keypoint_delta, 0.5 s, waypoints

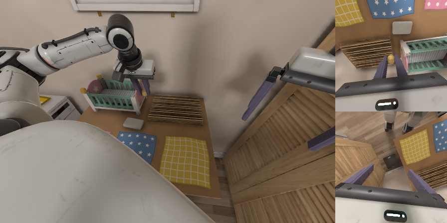R 271 225 165, -1 100 0, -79 -1 62, 128. L -106 305 423, 4 94 34, -99 0 11, 26. Base. Head 38 45. Camera 478, 0 71 70, 100 0 0

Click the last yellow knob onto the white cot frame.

R499500500502499500502501500 L445510525527500498476500504 B500500500
